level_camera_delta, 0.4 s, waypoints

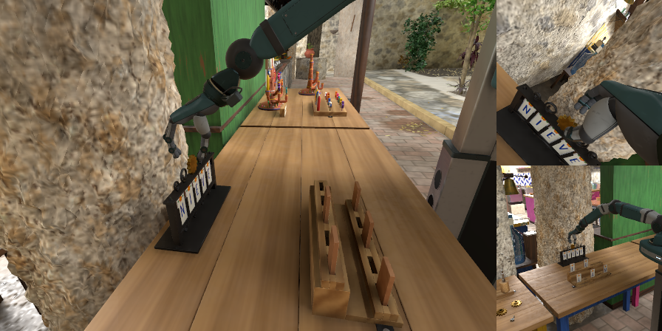R -145 218 543, -12 99 1, -99 -12 6, 40, tips 15 19 125, 21 74 125, 4 74 125. Base. Camera 387, -2 43 90, 100 4 0

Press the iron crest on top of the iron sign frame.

R546447498500500500501t500499500i500500500m500501500 B500500500
